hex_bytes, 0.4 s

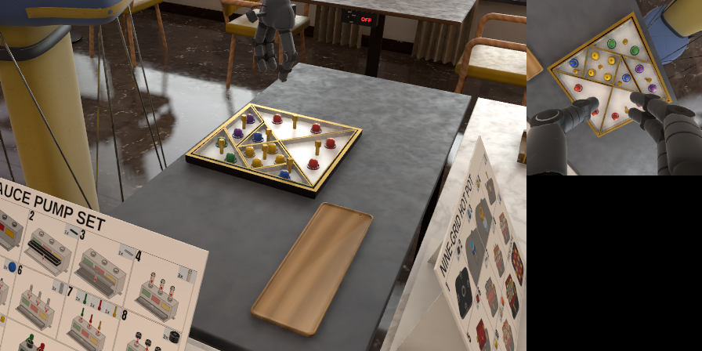R 42 500 1302, 0 100 0, -51 0 86, 50, tips 0 -37 177, 15 35 178, -15 35 178. Base. Camera 737, 1 53 85, 100 -2 0

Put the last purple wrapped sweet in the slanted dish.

done
